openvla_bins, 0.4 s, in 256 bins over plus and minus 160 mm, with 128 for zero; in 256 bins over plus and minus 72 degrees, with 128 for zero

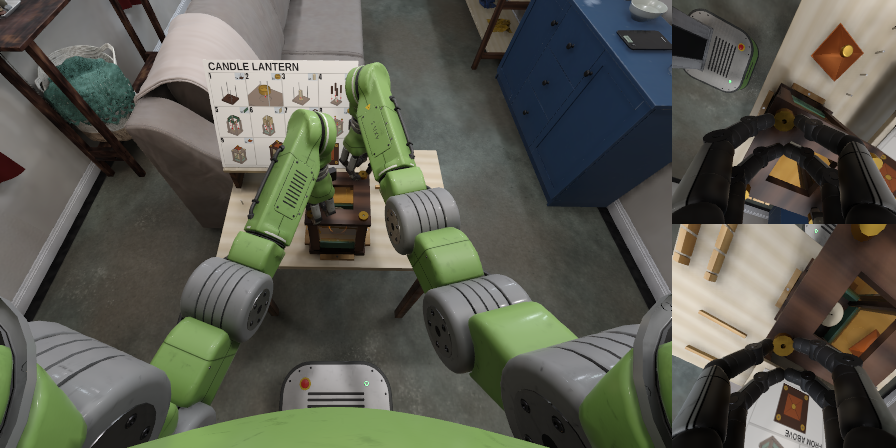R 64 -151 818, 0 50 86, -84 46 -27, 19, tips 18 -18 147, 18 17 147, -18 6 142, -18 -6 142. L -46 -36 751, 0 50 87, -43 -79 45, 19, tips 18 17 147, 18 -18 146, -18 -6 143, -18 6 143. Base. Camera 1646, 0 -50 -87

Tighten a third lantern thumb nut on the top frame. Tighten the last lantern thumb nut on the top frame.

139 128 129 128 171 202 9 128 128 128 128 128 128 128 128 128 128 128 128 127 138 122 128 170 201 8 128 128 128 128 128 128 128 128 128 128 128 128 128 128 128
